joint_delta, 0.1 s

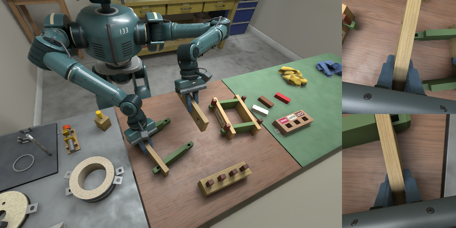R joints 108 -6 -125 65 -74 47 43, 588 85 30, 39 18 -91, 42 -91 0, 17. L joints 118 60 -106 113 -100 78 63, 507 281 154, 49 9 -87, 16 -99 -1, 17. Torso joints 265. Base. Camera 883 55 634, -59 22 -78, 25 97 8

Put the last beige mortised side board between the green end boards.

R498500503495505505493483 L453413469458444509680483
